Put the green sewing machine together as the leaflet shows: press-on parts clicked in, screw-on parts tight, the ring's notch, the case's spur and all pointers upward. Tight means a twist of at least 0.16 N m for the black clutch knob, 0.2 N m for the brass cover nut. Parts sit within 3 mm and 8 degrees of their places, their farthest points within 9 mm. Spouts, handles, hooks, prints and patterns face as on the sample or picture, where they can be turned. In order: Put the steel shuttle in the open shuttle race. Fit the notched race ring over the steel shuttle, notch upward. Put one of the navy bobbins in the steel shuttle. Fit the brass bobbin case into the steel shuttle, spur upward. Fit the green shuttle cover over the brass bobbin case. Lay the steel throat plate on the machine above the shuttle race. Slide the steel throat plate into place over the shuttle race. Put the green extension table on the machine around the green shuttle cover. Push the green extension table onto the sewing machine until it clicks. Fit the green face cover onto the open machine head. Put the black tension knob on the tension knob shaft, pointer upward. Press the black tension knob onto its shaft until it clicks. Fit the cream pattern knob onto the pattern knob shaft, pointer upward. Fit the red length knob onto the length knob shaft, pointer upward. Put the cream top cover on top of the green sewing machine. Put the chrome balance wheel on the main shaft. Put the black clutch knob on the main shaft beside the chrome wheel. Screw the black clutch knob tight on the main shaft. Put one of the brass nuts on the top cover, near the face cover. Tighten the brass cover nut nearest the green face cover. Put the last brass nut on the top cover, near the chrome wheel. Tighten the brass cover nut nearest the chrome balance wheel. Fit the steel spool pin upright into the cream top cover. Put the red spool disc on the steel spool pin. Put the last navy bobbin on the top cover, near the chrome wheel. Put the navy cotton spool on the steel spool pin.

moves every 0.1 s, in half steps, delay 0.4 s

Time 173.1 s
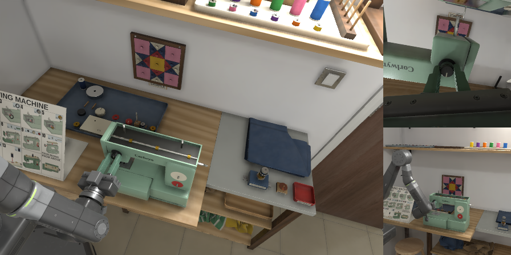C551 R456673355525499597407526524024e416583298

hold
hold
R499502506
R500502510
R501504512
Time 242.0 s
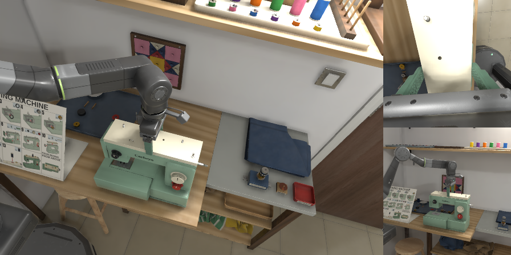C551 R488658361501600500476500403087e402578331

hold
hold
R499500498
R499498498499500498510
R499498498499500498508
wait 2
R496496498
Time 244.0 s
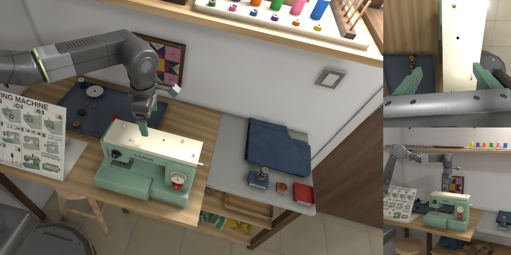C551 R482645373510599502487504401095e394574332

R419544601512474493500
R418556597508476497500
R420566590504480502500
R422572586499482506500
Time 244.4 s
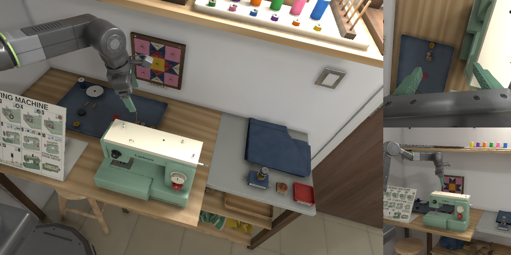C551 R466644396522597514509512401095e382570333

R424574584495482506500
R425574586492482509500
R428572586487484510500
R428572586485484509500
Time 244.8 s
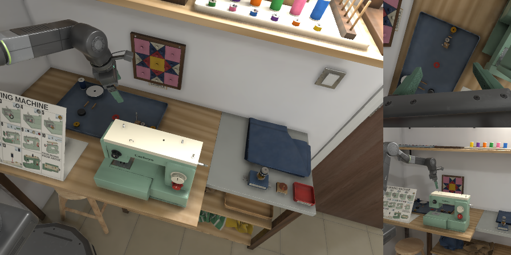C551 R447659419519596522527516405095e376572342

R427570589485484509500
R429566588486484508500
R430566590486484505500
R429566591488484507500
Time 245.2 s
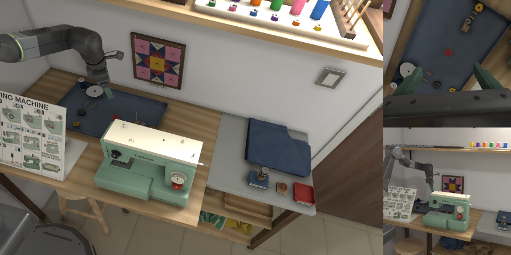C551 R431675438510598514538509408095e377581360

R429566588491484507500
R434564581494486505500
R441560568497488502500
R452556552500490503500
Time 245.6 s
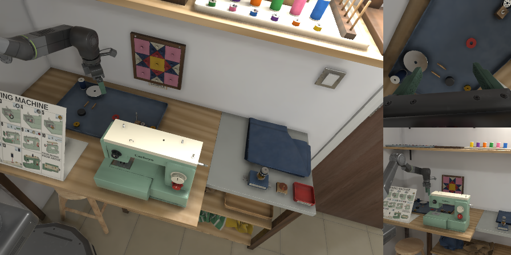C551 R418688456505600505547502412095e375593375

R470548530500492503500
R484542515
R494528505
R498516501
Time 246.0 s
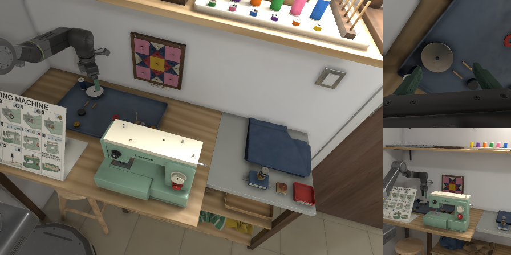C551 R404703473501600500556499417095e370610391

hold
hold
hold
hold
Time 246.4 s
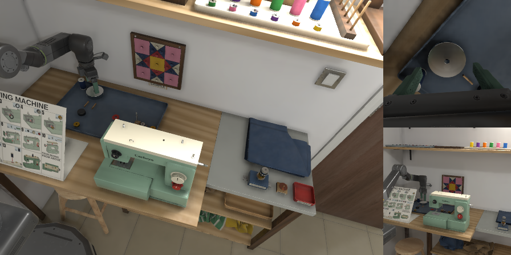C551 R401711476500600500558500419095e369618396

hold
R500498497
R502498496
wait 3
R500504500
